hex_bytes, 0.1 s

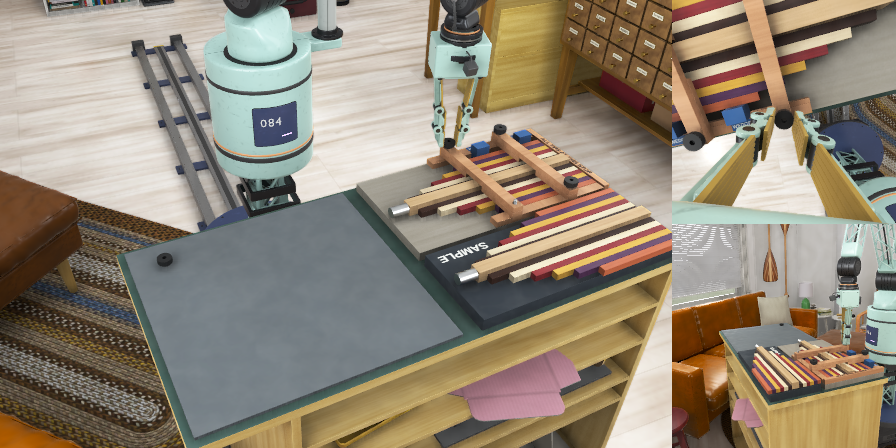R 267 830 1418, 0 100 0, -100 0 -6, 28. Camera 927, 0 61 79, 100 0 0

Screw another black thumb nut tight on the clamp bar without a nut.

800800800800800800E6B
